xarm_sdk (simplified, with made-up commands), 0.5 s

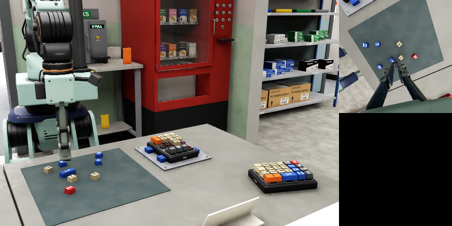R 548 -13 70, 1 -1 -100, 100 -5 1, 15. Camera 1341 -91 385, -88 38 -28, 40 92 0
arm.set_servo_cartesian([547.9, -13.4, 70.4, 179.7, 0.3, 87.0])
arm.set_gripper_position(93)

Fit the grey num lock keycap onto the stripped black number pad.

arm.set_servo_cartesian([545.8, 84.4, 74.8, 179.7, -0.1, 36.3])
arm.set_gripper_position(65)
